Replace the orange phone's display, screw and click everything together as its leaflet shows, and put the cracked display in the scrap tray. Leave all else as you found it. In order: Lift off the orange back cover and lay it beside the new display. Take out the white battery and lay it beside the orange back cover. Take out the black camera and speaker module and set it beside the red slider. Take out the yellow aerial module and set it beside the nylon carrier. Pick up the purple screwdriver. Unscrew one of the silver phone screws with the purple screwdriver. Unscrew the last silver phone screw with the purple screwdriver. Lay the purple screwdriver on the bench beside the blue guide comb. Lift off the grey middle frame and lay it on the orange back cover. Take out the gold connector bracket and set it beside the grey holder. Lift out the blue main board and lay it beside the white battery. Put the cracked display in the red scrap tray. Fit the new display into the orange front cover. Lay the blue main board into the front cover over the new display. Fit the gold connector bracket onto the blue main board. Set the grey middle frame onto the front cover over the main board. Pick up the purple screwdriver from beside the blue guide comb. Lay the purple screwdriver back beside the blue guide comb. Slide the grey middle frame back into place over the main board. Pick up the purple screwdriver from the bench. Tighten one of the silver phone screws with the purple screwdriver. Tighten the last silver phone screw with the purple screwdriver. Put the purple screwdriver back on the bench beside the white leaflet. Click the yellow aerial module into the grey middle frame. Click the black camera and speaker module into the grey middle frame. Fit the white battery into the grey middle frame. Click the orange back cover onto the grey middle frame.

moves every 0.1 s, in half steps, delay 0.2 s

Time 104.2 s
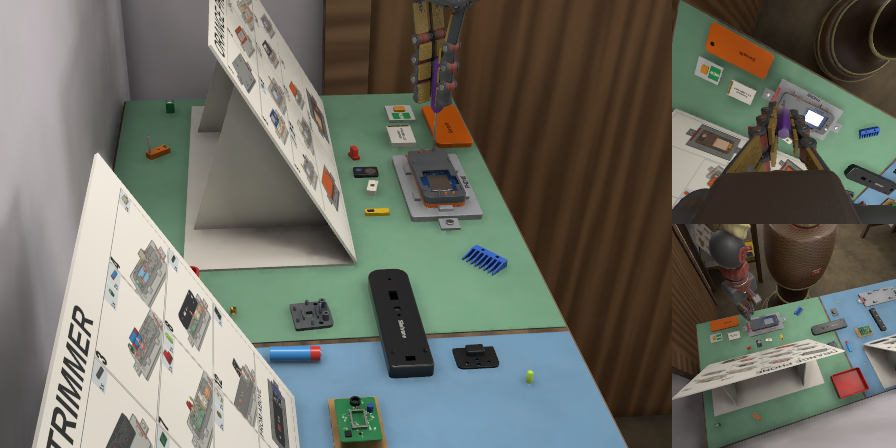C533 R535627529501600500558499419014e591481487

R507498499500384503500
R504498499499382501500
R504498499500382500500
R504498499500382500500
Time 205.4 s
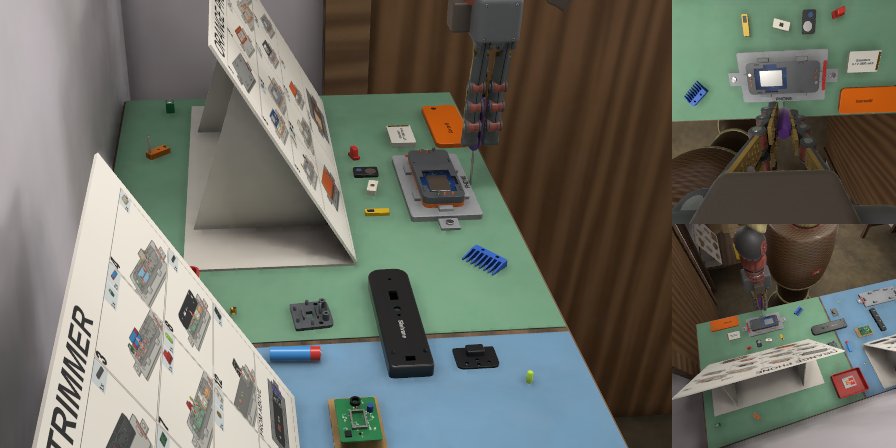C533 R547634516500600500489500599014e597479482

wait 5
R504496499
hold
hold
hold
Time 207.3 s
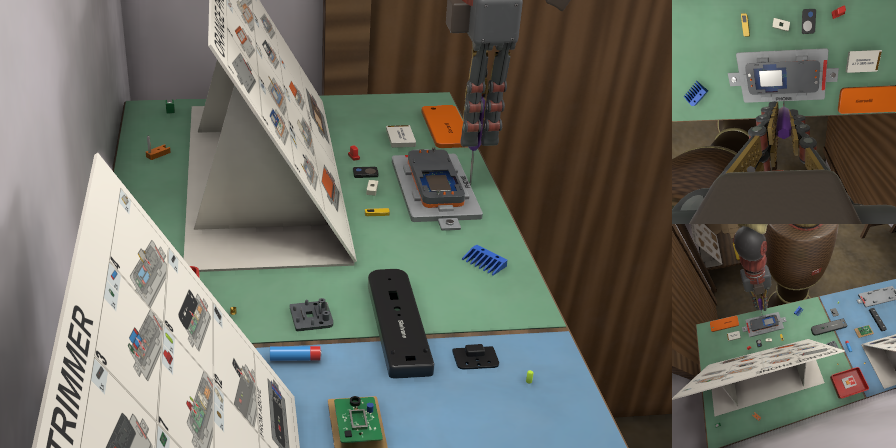C533 R547634516501600500490500599014e596479482

R486440474500472500500
R467460460500456500500
R454482450499444499500
R452500444499438499500
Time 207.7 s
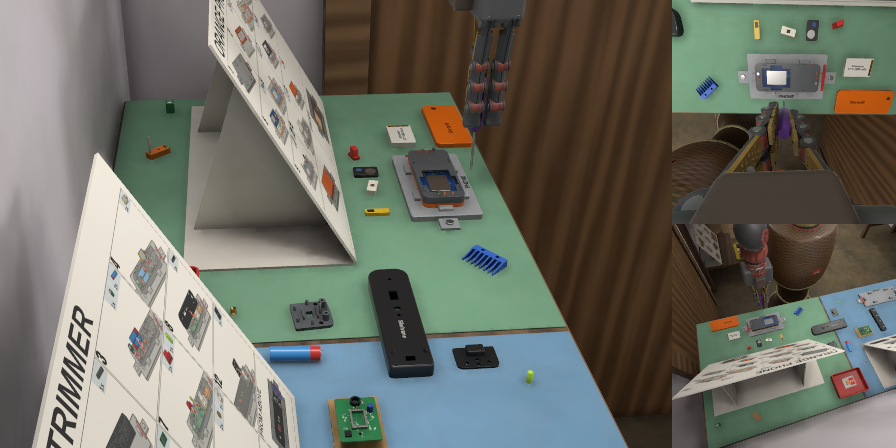C533 R545624513500600501477499597014e601473476

R456500448499440501500
R474502464499460501500
R492502483
R501502496499496501500
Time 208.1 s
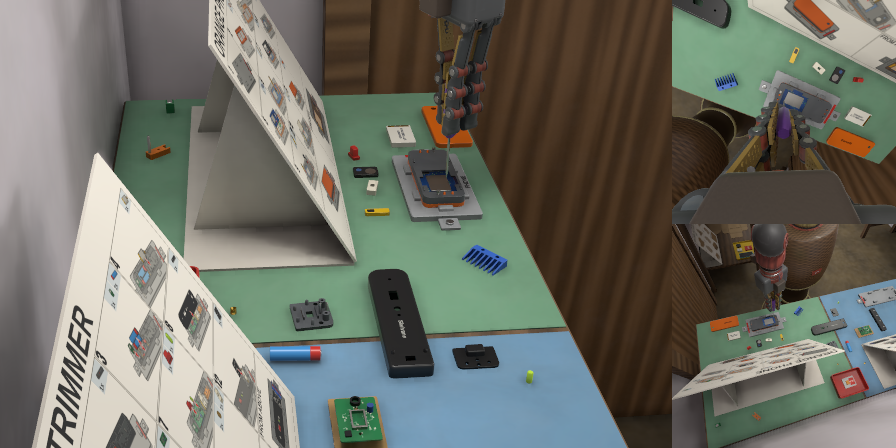C533 R535624503501600501440500580014e596475472

hold
hold
hold
R501504499
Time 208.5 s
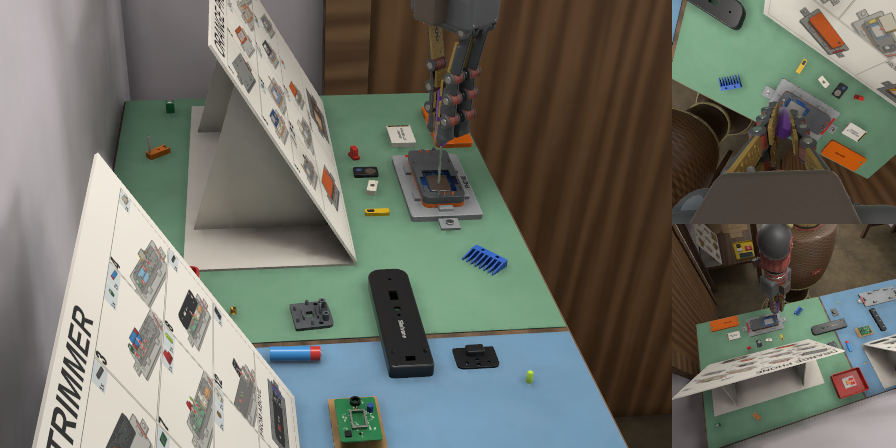C533 R535625502500600500437500578014e595475472

R501508499
R503510497
R501504499
hold
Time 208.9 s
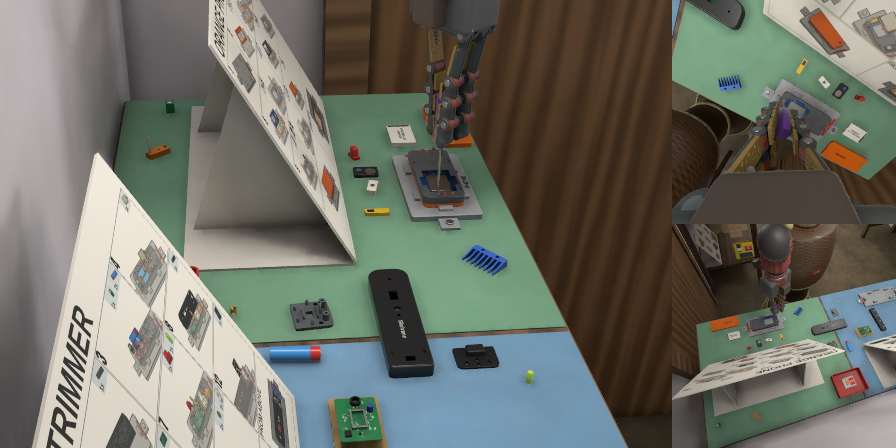C533 R535626502500600500437500578014e594476473

R504500499
hold
hold
hold
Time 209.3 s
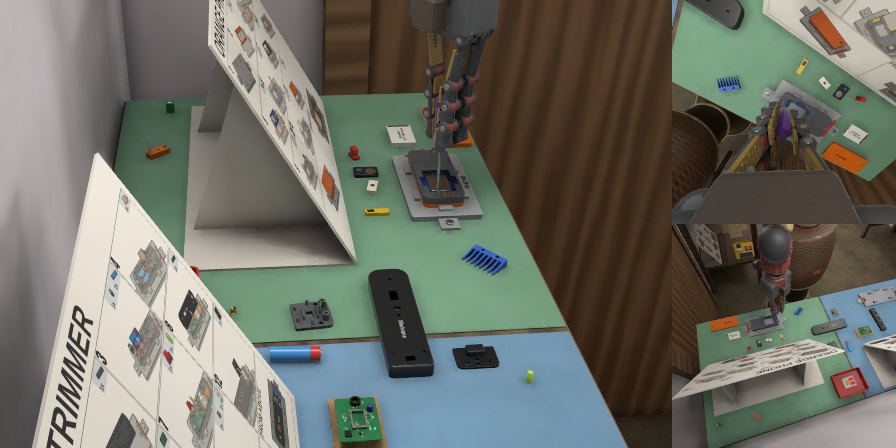C533 R535626502500600500437500578014e594476473

R506500500
R507500499
R508500500
hold
R507500499
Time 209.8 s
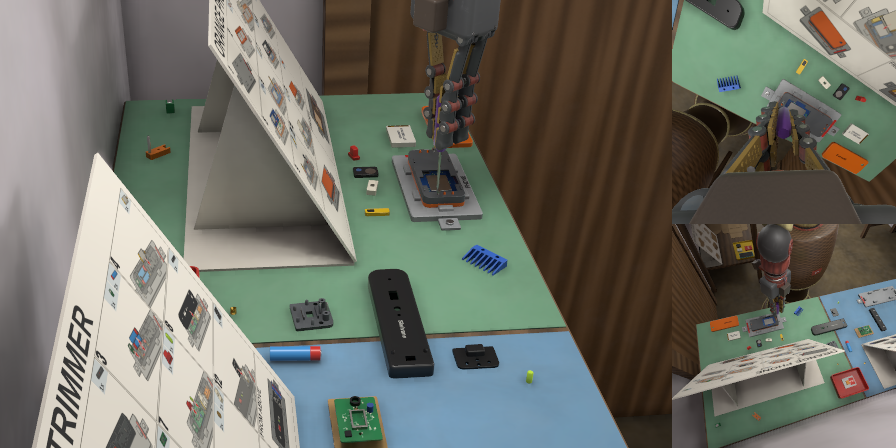C533 R535626502500600500437500578014e595476473

hold
R506502497
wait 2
R504496499
R504490499500494500500
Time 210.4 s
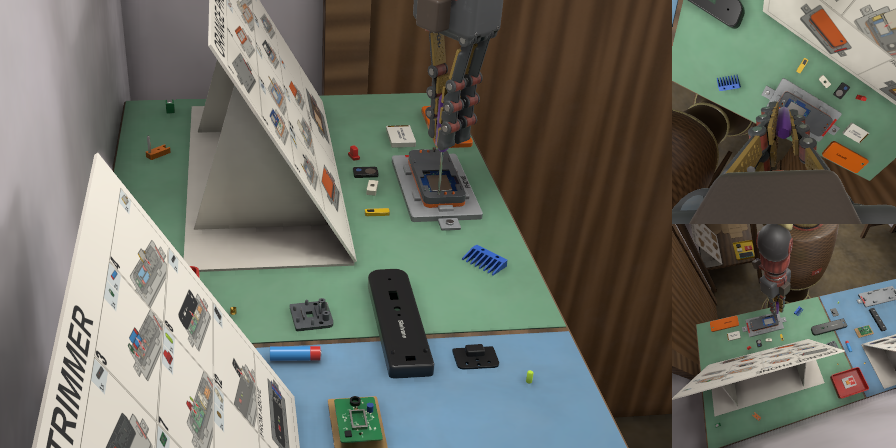C533 R535626502499600500437500578014e595476473

R501492499500464500500
R499496499500436500500
R499502499500448500500
R499502499
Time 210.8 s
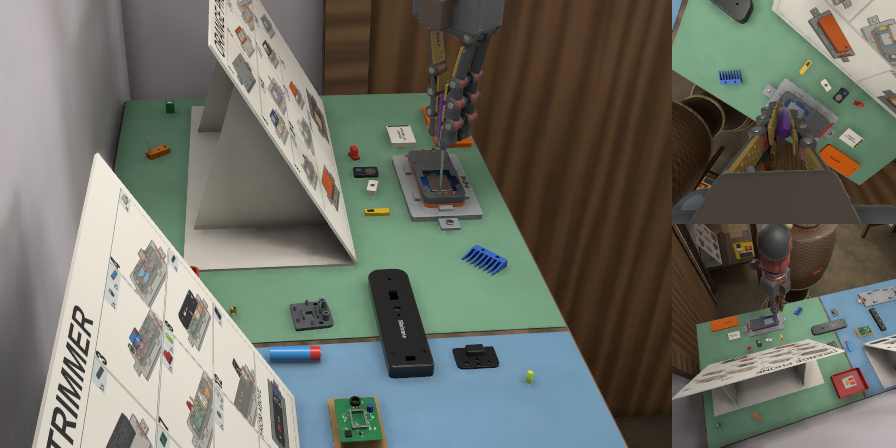C533 R535626502500600500426500567014e595475473

R503500500500502500500
R506500500500514500500e493500504
R506500500500518500500
R503500497500518500500
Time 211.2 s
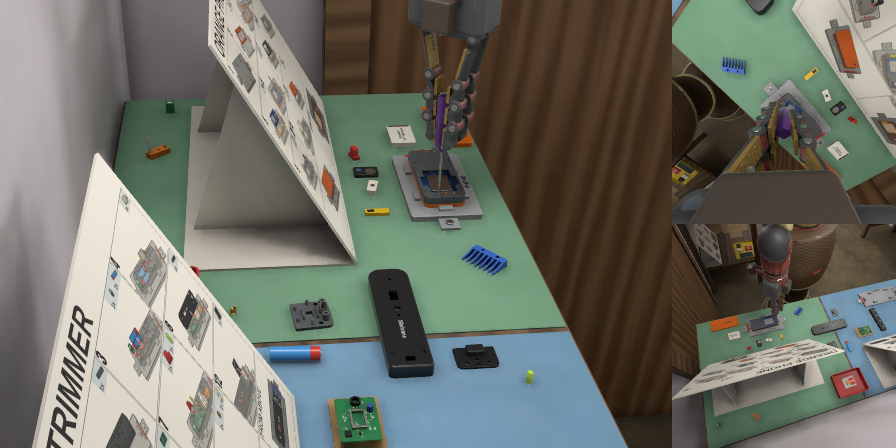C533 R535626502500600500418500557014e594476473

R499500496500518500500
R496500496501518501500
R500500497501518501500
R506500500500518500500
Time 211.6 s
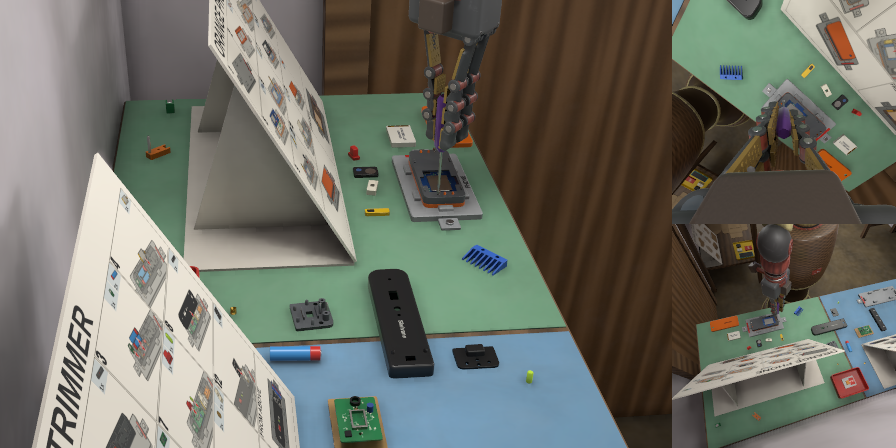C533 R535626502500600500425500566014e594476473

R511500500500518500500
R508496500500518500500
R507496499500518500500
R503496497501518499500
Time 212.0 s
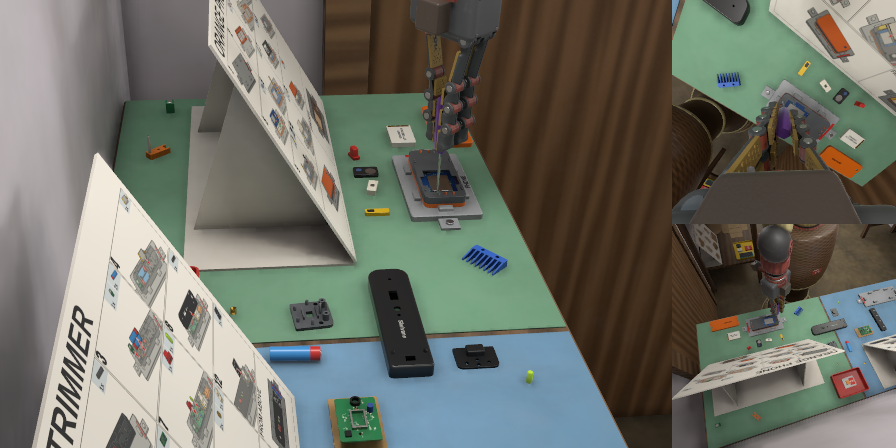C533 R535627502499600500434499575014e594475473

R499496499500518497500
R496496499500518497500
R500496500500518500500
R507498499500516500500
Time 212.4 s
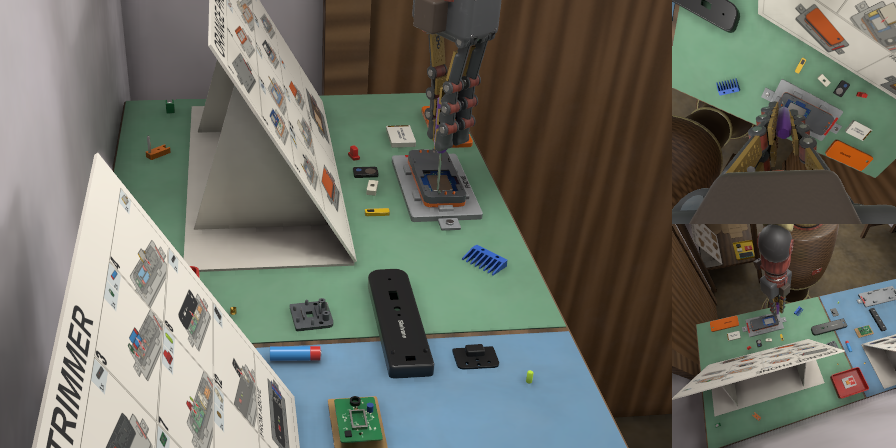C533 R535627502500600500443500582014e594476473

R511496497500516500500
R509496497500518500500
R506496497500518500500
R501498499500516497500
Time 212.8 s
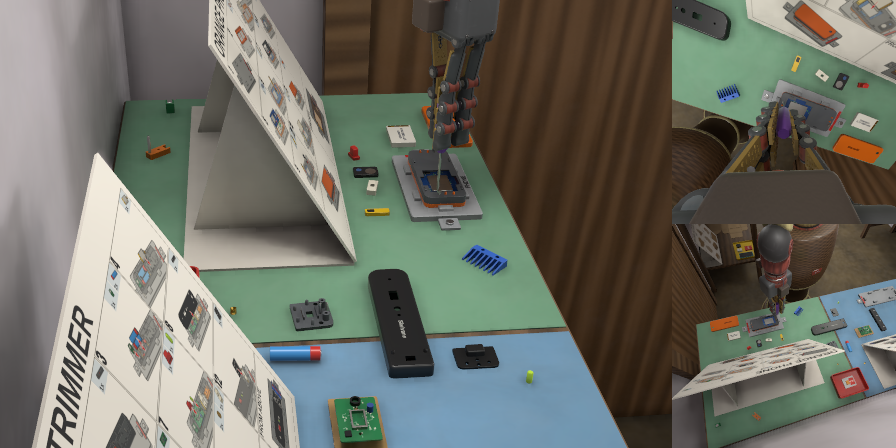C533 R535627502499600500454499589014e594475473

R499498499500516497500
R497498500500518497500
R501496499500518500500
R506496497500514500500
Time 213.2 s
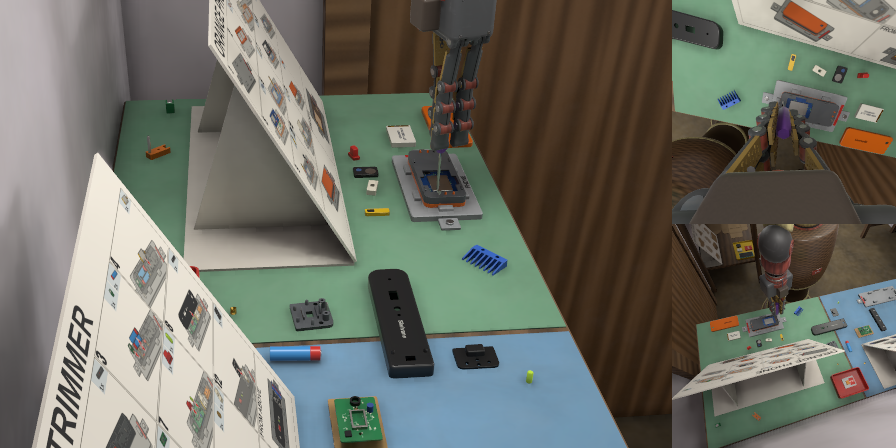C533 R535627502500600500466500594014e593476473

R510496499500496500500
R510496499500480500500
R509498497500480500500
R506502497
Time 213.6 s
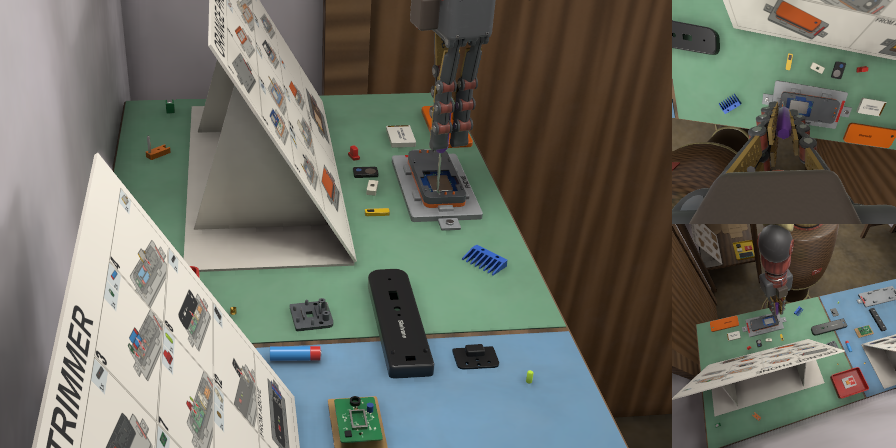C533 R535627502499600500465500594014e594475473

hold
hold
hold
R507492499
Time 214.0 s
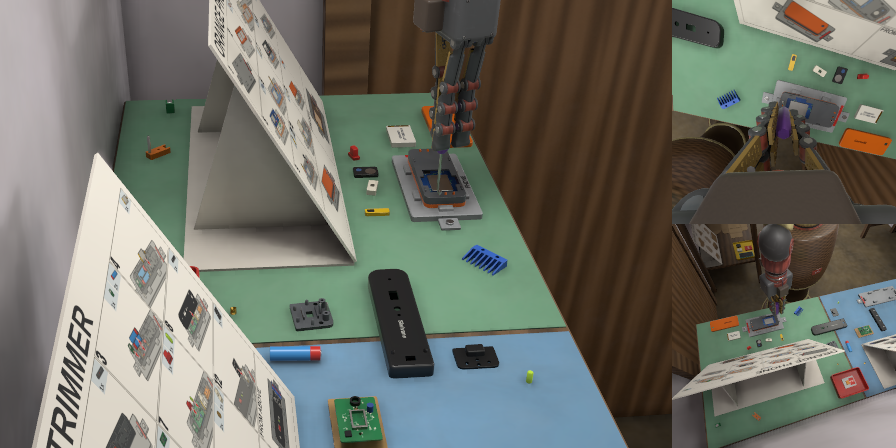C533 R535627501499600500461499592014e594475473

R507486499500496497500
R503488500500480497500
R497496500499466499500
R497504500499472499500
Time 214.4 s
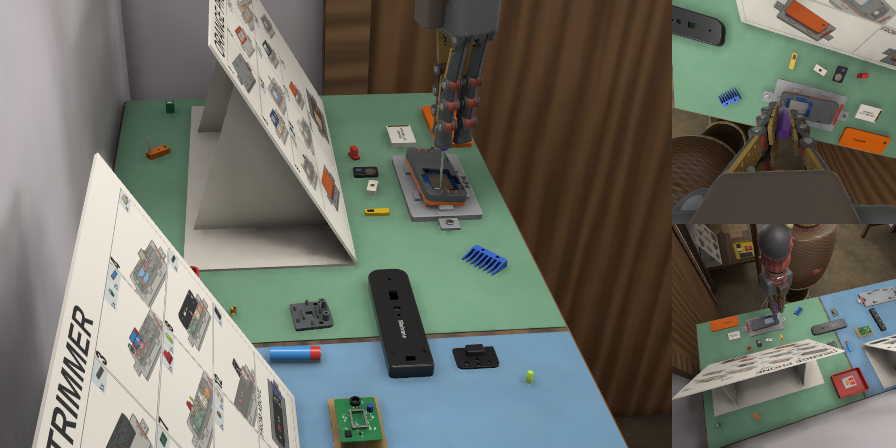C533 R536626501500600500456500590014e595475472

R500504500
hold
R507496499
R507496499
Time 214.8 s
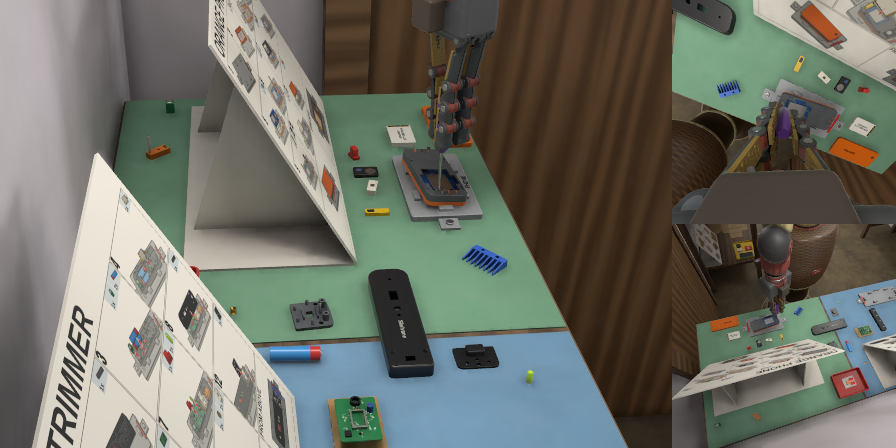C533 R535627502501600500446501584014e594476473

hold
R504498499
R506498500
hold
R506500500
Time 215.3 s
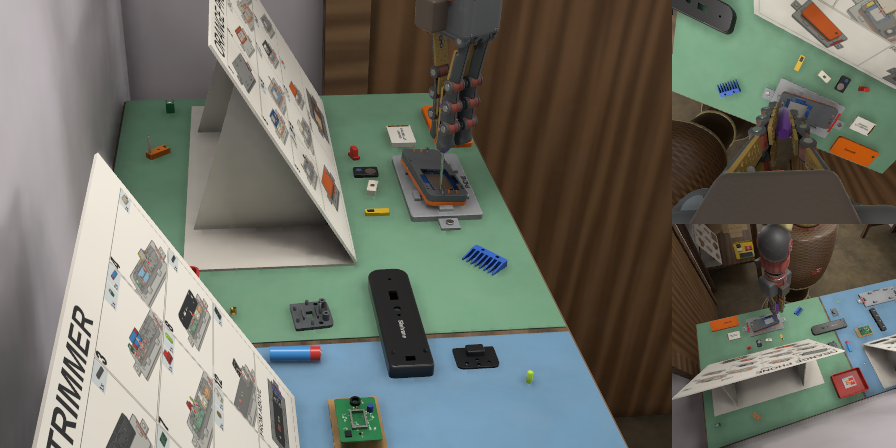C533 R536627502500600500446500584014e594475473

hold
hold
R501500496501546499500
R500498494501590499500
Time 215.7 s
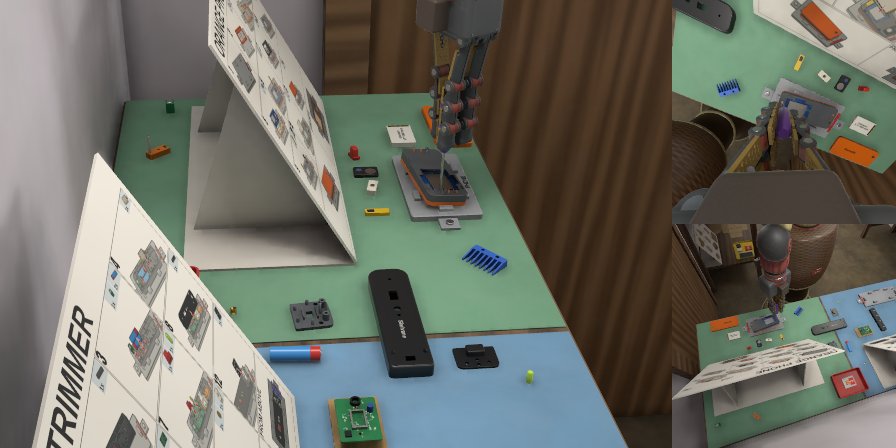C533 R536627502500600500446500584014e594475473

R500498494500614500500
R500498494500616500500
R500498497500616500500
R500498497500616500500
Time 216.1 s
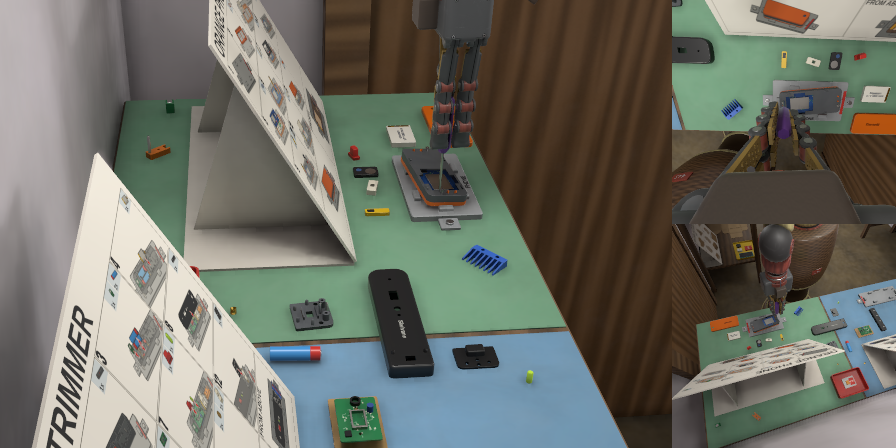C533 R536627501500600501492499600014e594476473

R500498497500616500500
R501498499501616501500
R501498499501616501500
R501498499501616501500
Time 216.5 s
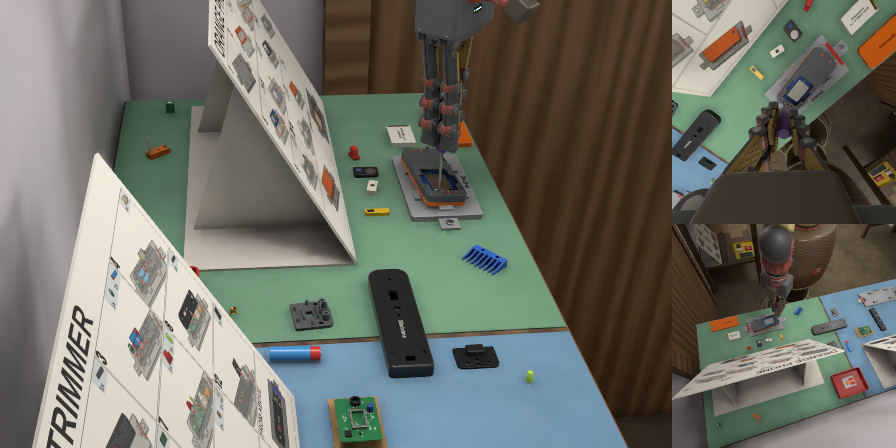C533 R535627501501600500575499566014e594476473

R500498497500616500500
R500498497500616500500
R501498499500616500500
R501498499500616500500
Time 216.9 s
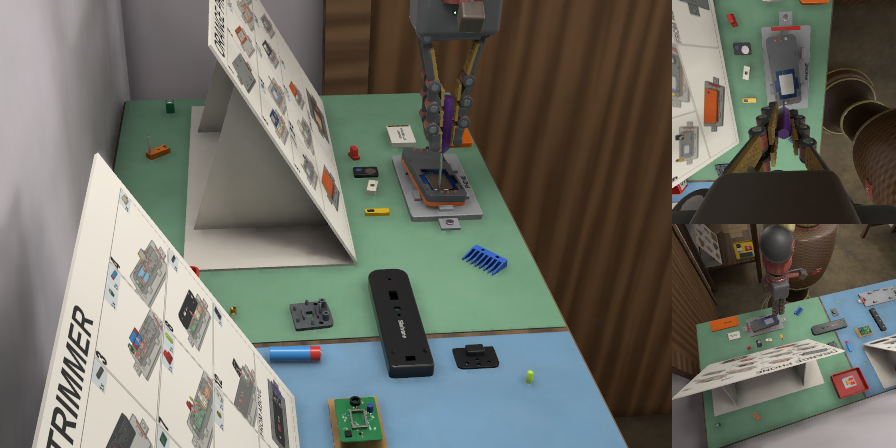C533 R535627501500600500600500491014e594476473

R503498500500616500500
R503498500500606500500
R503490500500552500500
R503484497500488500500
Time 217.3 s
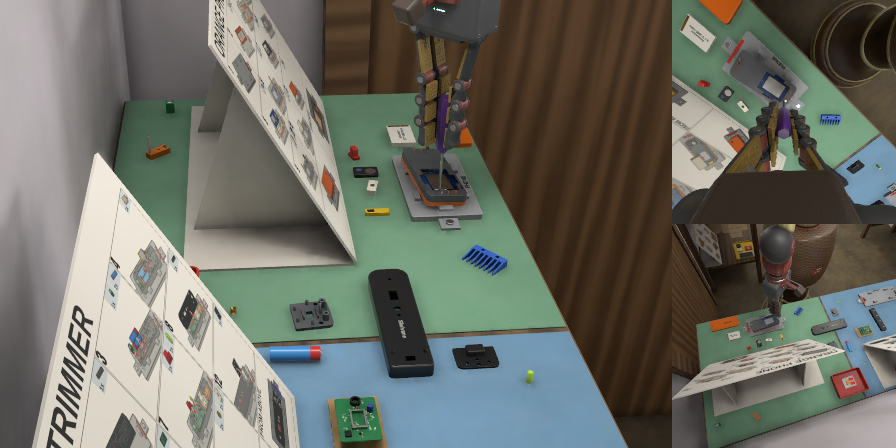C533 R534627501500600500562500422014e594476473

R503484497500428500500
R503492497500394500500
R503498497499376501500
R503500497499374501500
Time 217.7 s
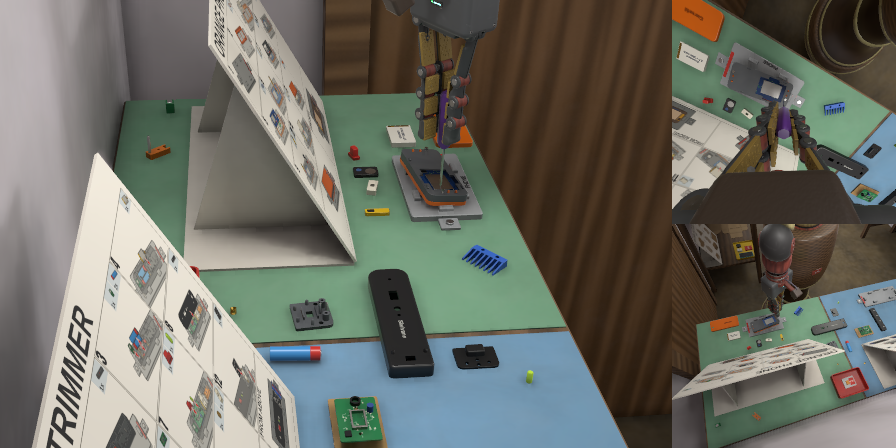C533 R535625501500600500574500433014e595475472

R504498499500374500500
R504496499500374500500
R506496500500372500500
R506498500500372500500
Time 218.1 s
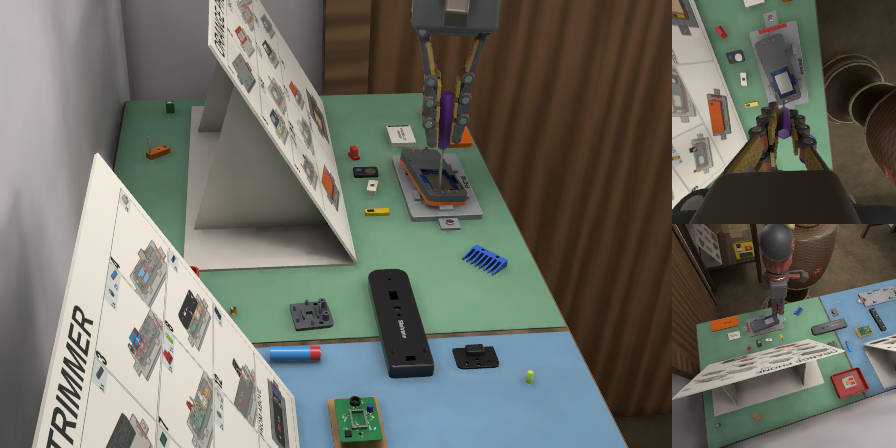C533 R535626501500600500599500515014e595475472

R506500500500372500500
R504498501500372500500
R504498501499372501500
R503498503499372501500
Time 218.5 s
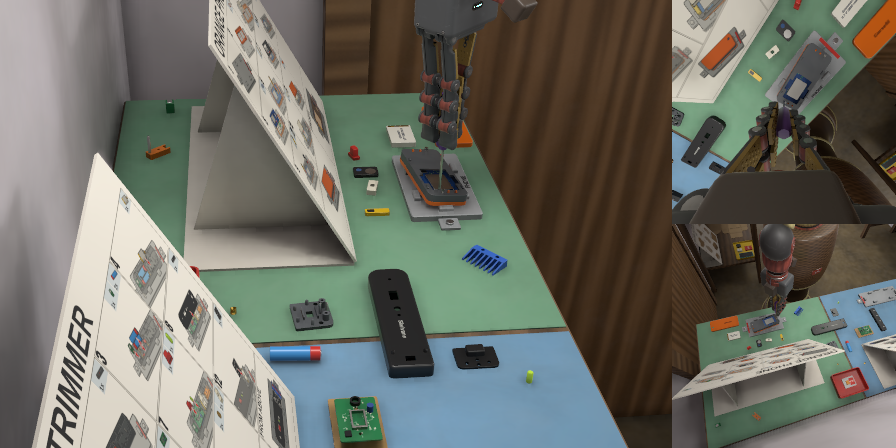C533 R535626501500600500550500587014e595475472

R503498503500372500500
R503498503500380500500
R503500500500422500500
R503502500
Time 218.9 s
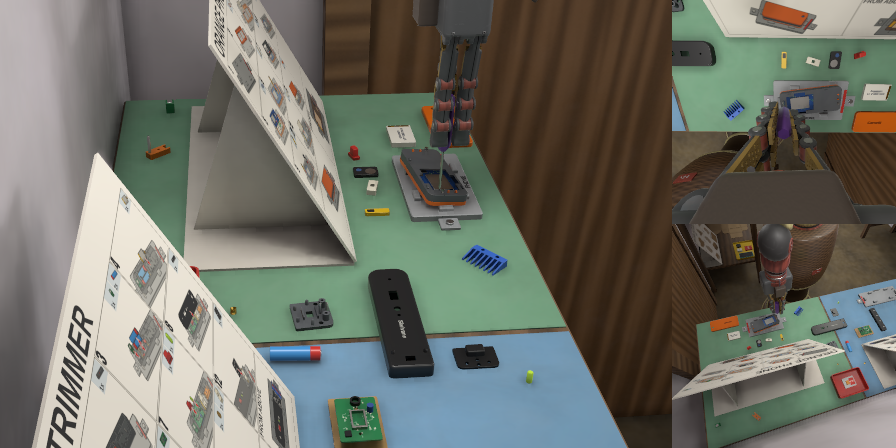C533 R536626501500600500474500596014e595475473

R501500499
R499498499500500500500
hold
R499498499
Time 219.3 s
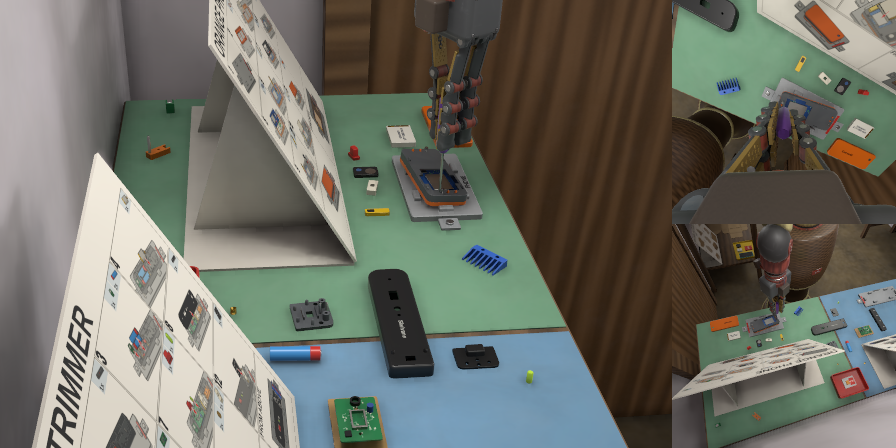C533 R536627502500600500443500582014e594476473

hold
R499498499
hold
R501500499
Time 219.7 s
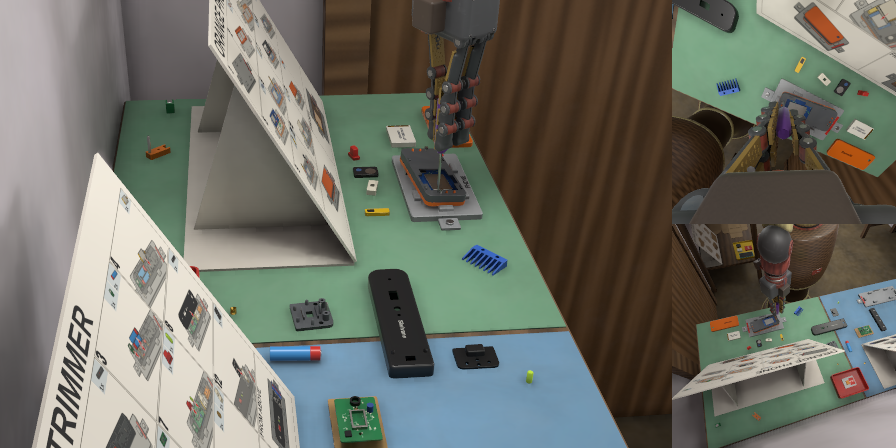C533 R535627502500600500443500582014e594476473

hold
hold
R504500499501546501500
R506498497501592501500
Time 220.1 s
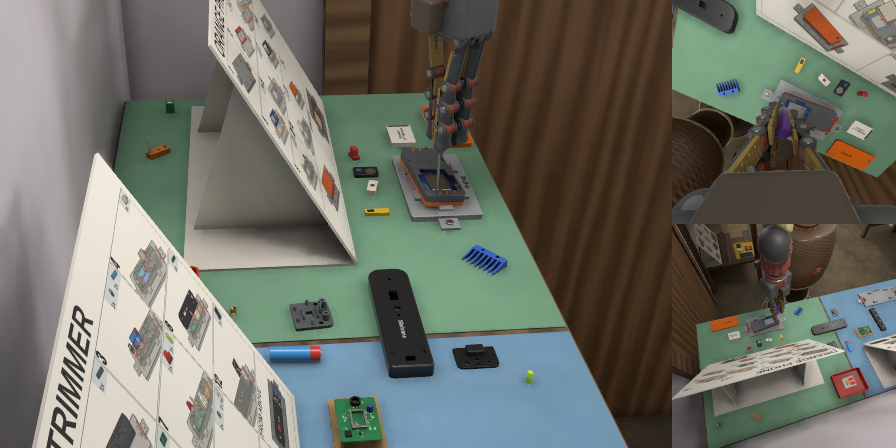C533 R535627502500600500443500582014e593476473

R507494496500614500500
R506494497500616500500
R503496497500616500500
R503498497500616500500
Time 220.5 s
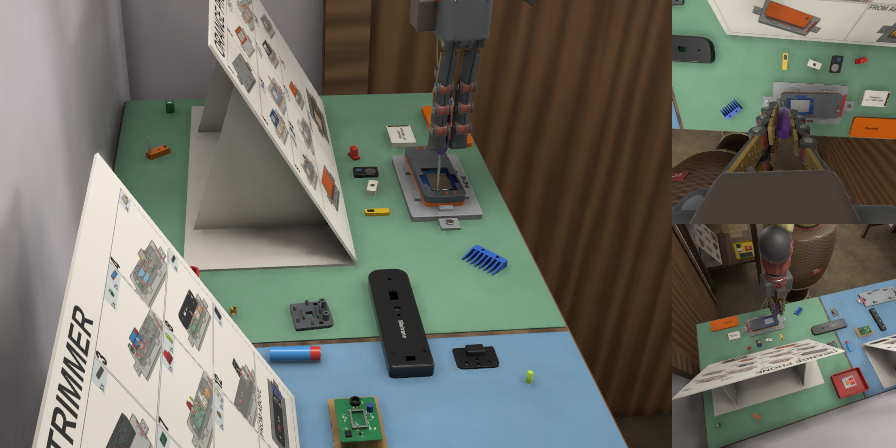C533 R535627501500600500489500599014e594476473

R501498496500616500500
R501496496500618500500
R500496497500618500500
R501496499500618500500
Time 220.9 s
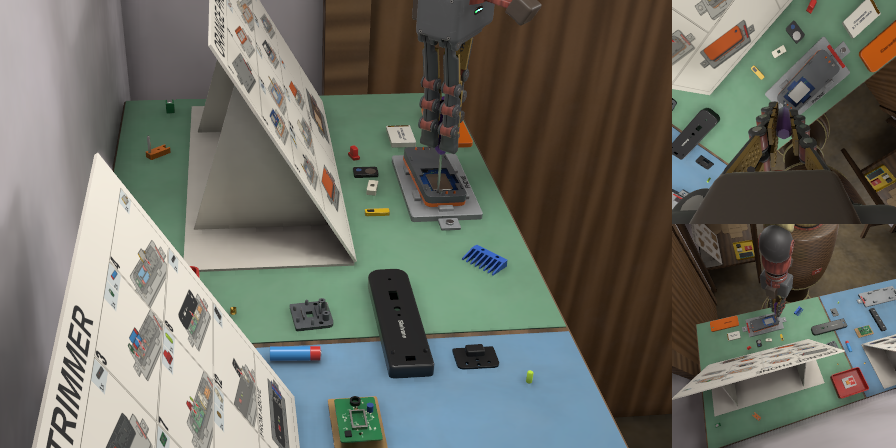C533 R535627501500600500573500569014e594476473

R501496499499618499500
R501496499499618499500
R501498499500618500500
R501498499500618500500
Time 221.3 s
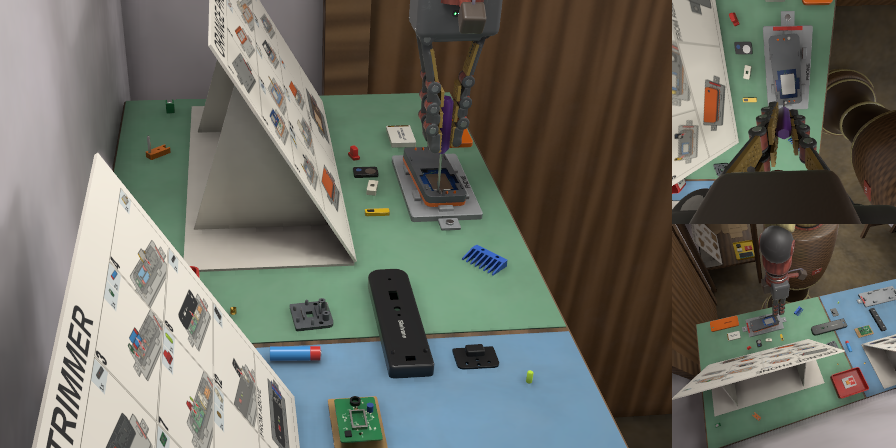C533 R535627501500600500600500492014e594476473

R503498497500618500500
R501496499499606499500
R503488497499552499500
R504482499499488499500
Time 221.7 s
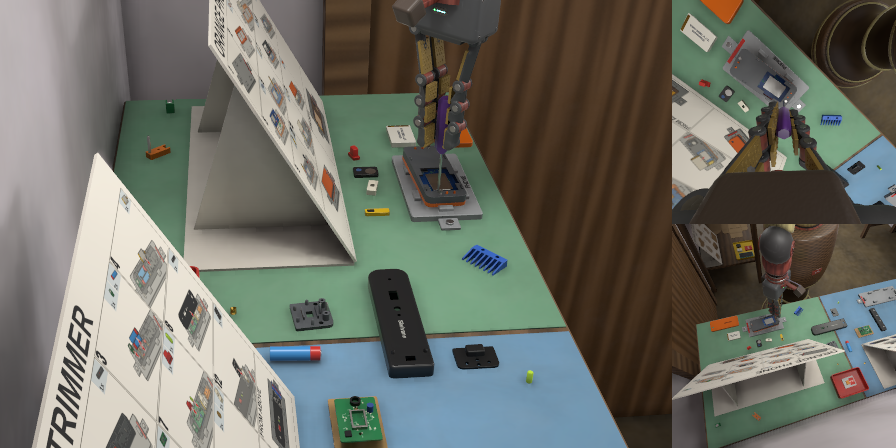C533 R534627501499600500562501422014e593476473

R506484497500430500500
R504492499500394500500
R504498499500376500500
R503500500499374501500
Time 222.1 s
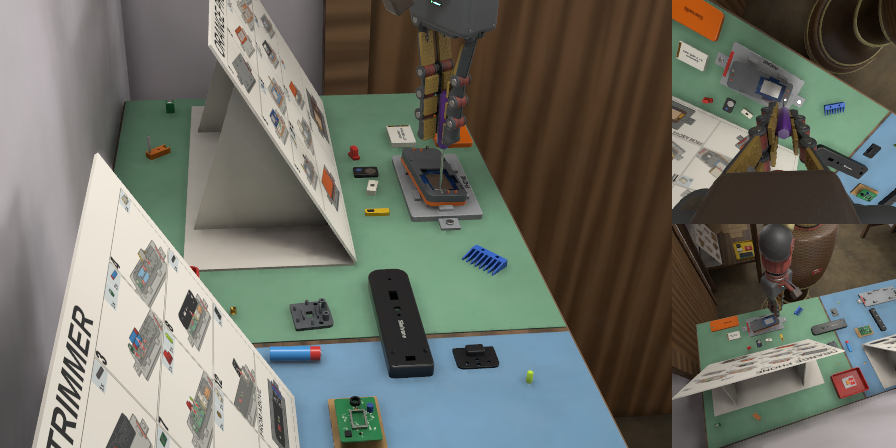C533 R534625501500600500567500426014e595475472

R503498500499374501500
R504498501500372500500
R504498501500372500500
R503498500500372500500
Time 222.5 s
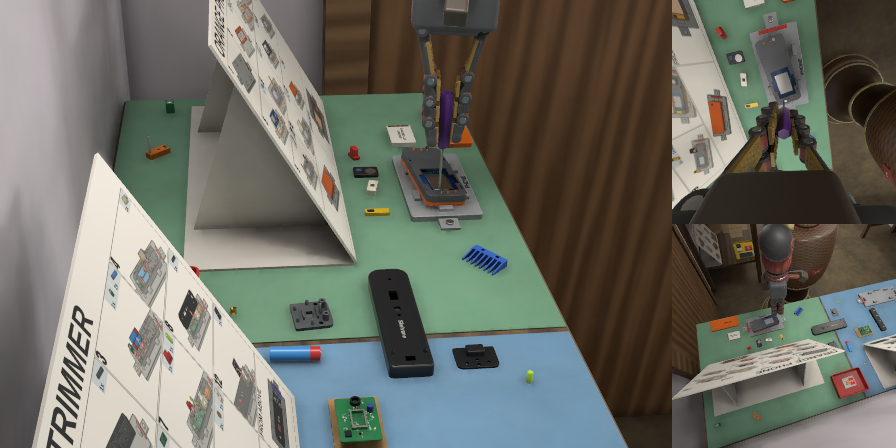C533 R535626501500600500599500515014e595475472

R503498500499372501500
R503498500500372500500
R503498500500374500500
R501498501500374500500
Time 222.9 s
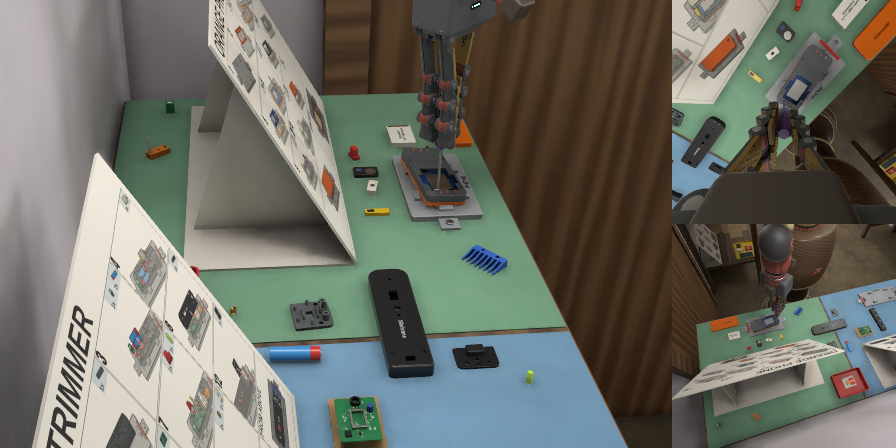C533 R535626501500600500549500587014e594475473

R501498501499372501500
R500498500499380501500
R501500499501422501500
R503502497501468501500
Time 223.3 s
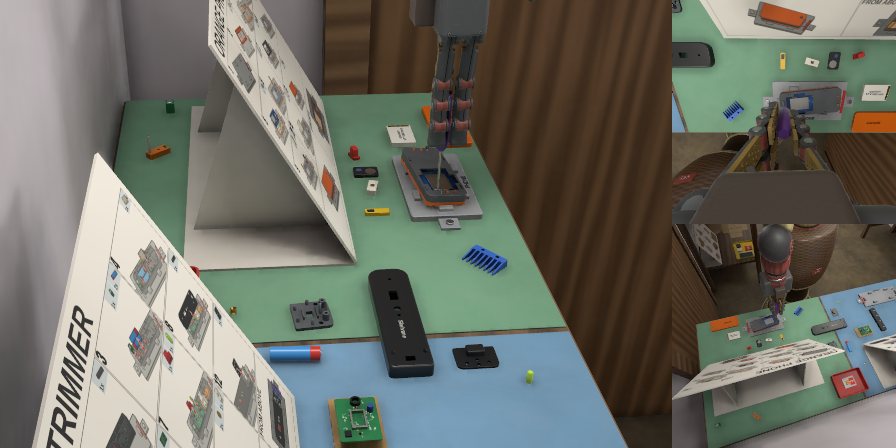C533 R535626502500600500463500593014e594476473

R504500499
R506496500
R507496499
R507496499
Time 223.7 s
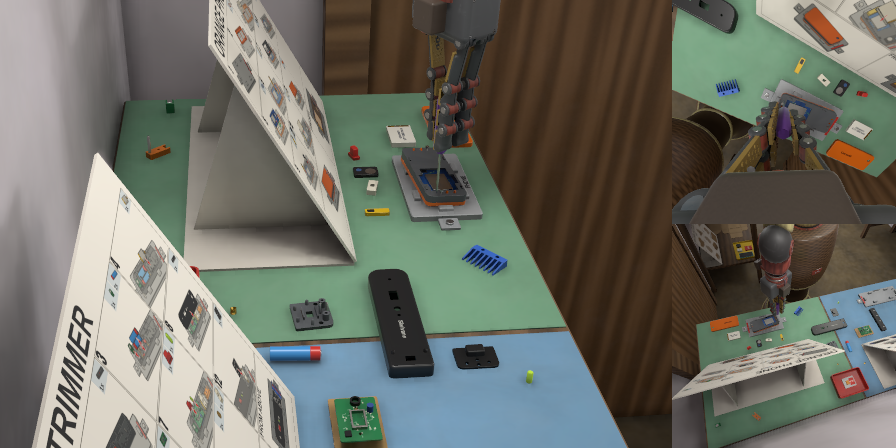C533 R535627502500600500443499582014e594476473

hold
R506498500
R504500499
R504500499
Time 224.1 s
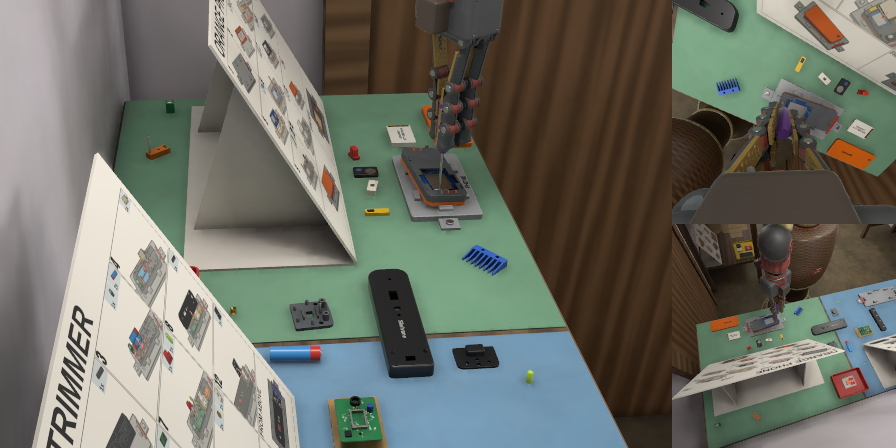C533 R536627502499600500443499582014e595476473

R504500499500498497500
hold
hold
hold
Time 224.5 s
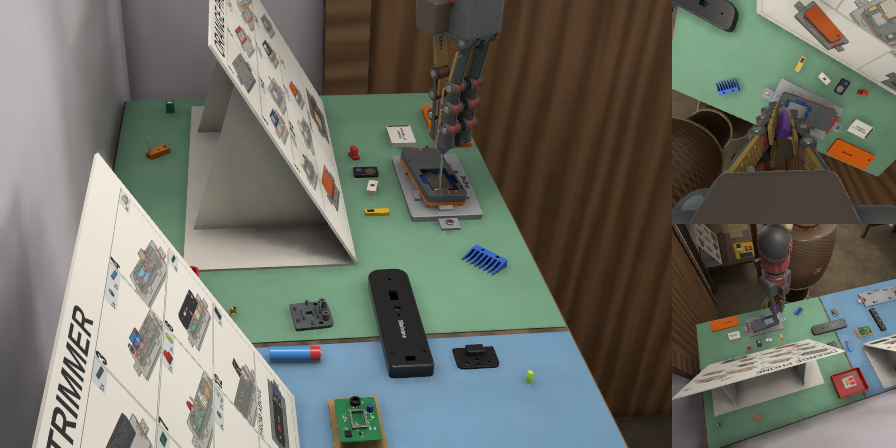C533 R536627502499600500442500582014e594476473

R503500497500546500500
R501500496501592499500
R500498494501616499500
R501498496499618499500
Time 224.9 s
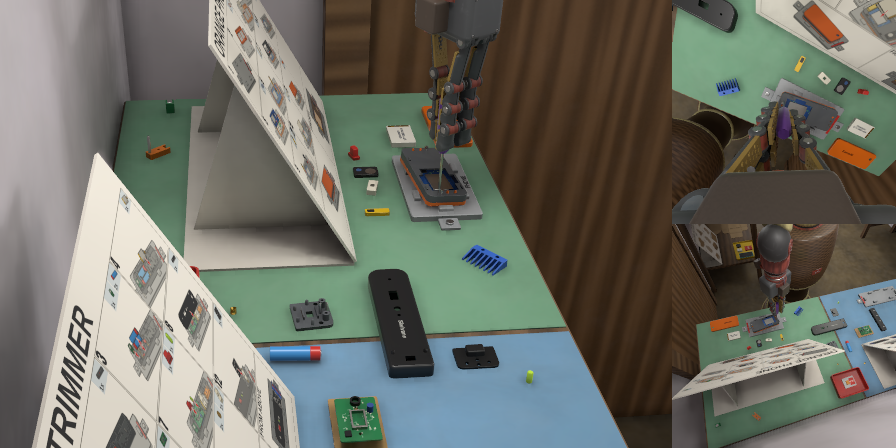C533 R535627502499600500459500591014e594476473

R503498497500618500500
R501496499500618500500
R503496497500618500500
R501496496500618500500
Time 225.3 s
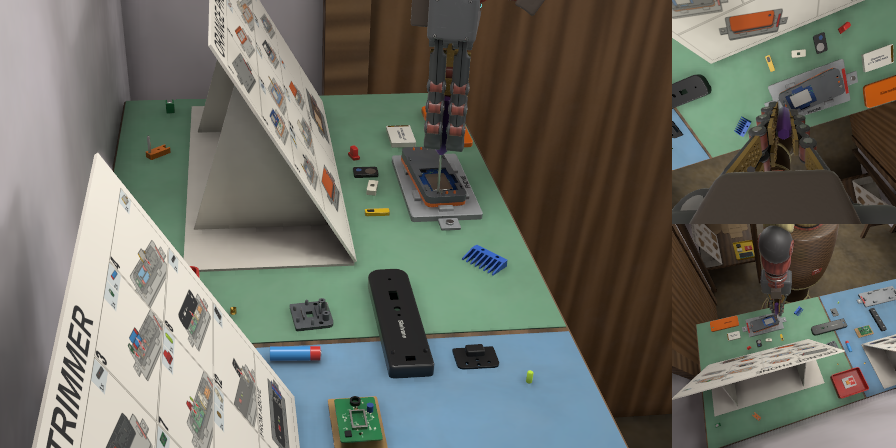C533 R535627501500600500540500592014e594476473

R501498496500618500500
R500498497500616500500
R501498499500618500500
R501498499500618500500
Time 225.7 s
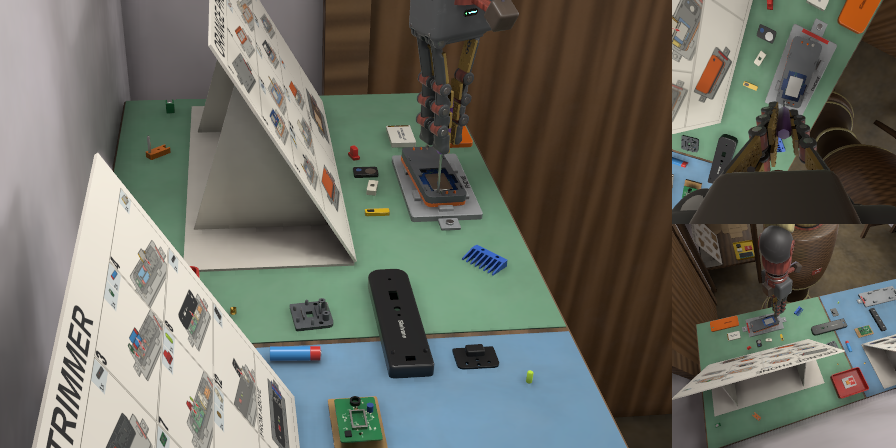C533 R535627501500600500594500533014e594476473

R501498499500618500500
R501498499500616500500
R501498499499618499500
R503496500499608499500
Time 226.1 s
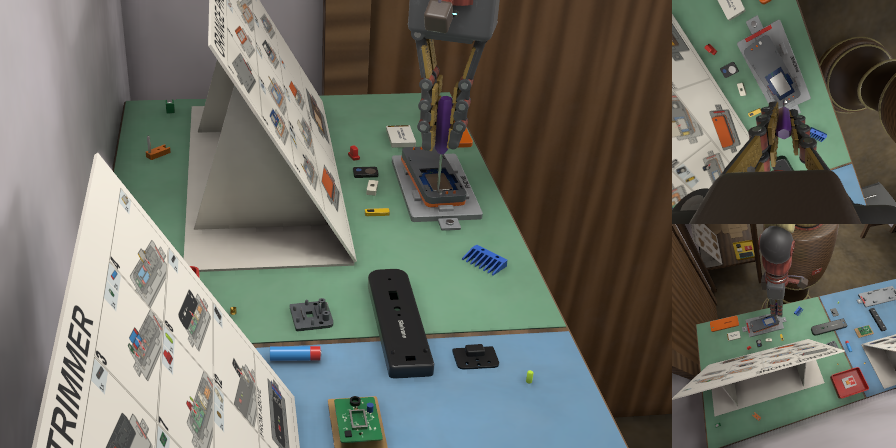C533 R534627501499600500588501453014e594476473

R504488499499554499500
R506482497500488500500
R504484496500428500500
R503492497500392500500
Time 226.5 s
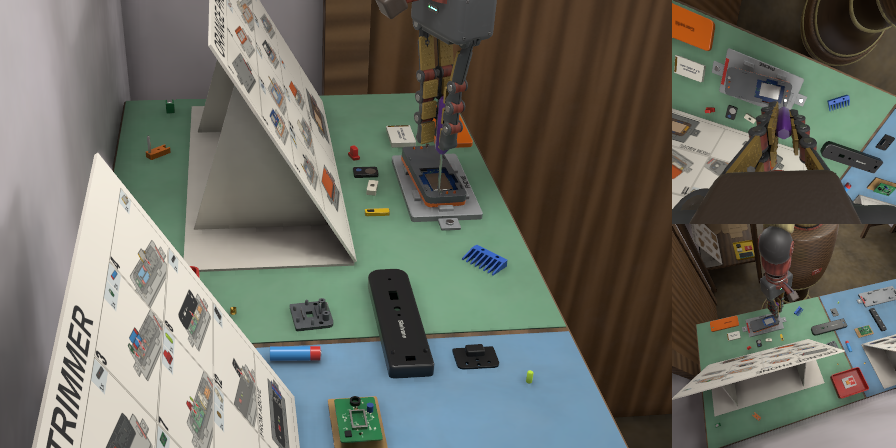C533 R534627501500600500549500413014e594476473

R501498499500376500500
R501500499500374500500
R504498499500374500500
R506500500500372500500
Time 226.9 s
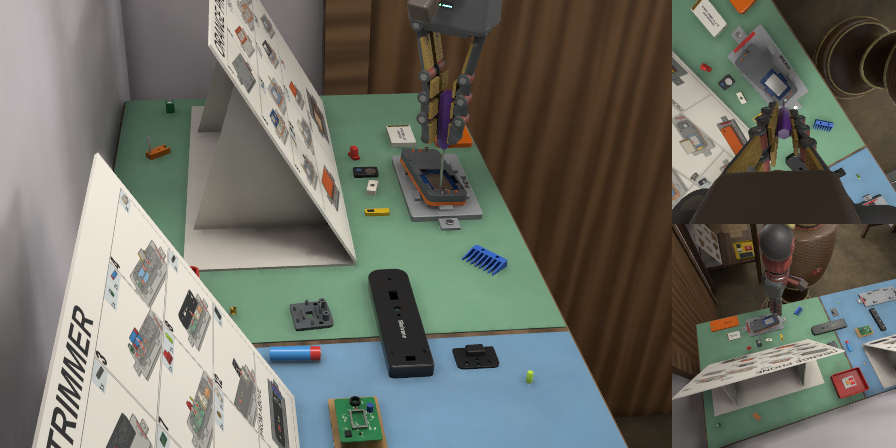C533 R535626501500600500596500471014e595475472

R506498500499372501500
R506498500499372501500
R506498500500372500500
R504498501500372500500
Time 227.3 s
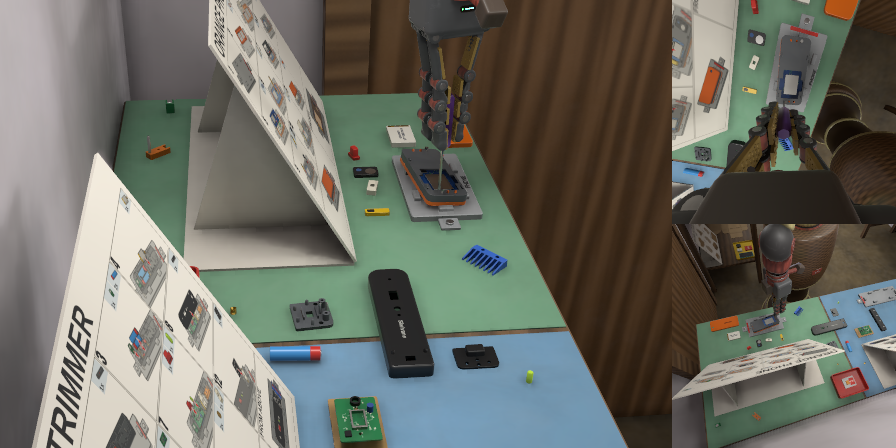C533 R535626501500600500582500557014e595475472

R503498500500372500500
R503498503500374500500
R503498503500374500500
R503498503500380500500
